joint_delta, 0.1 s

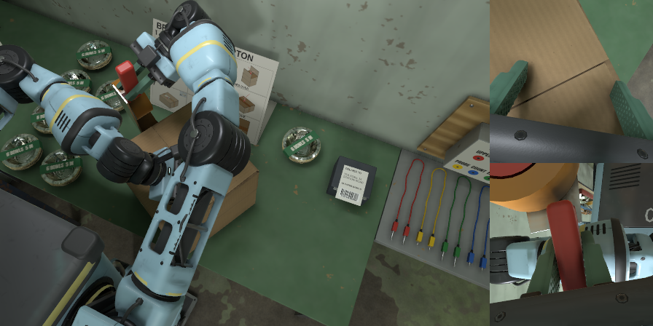R joints 119 5 -117 51 2 103 61, 433 24 420, -76 48 -44, -42 -88 -23, 22. L joints 104 2 -94 111 -120 59 55, 334 -184 275, 28 -57 -77, -90 -43 0, 88. Torso joints 503. Base. Camera 121 -407 1054, 37 17 -91, 41 -91 0

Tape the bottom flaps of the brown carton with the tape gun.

R490505498512491488489478 L496495496496501499499501 B500500500
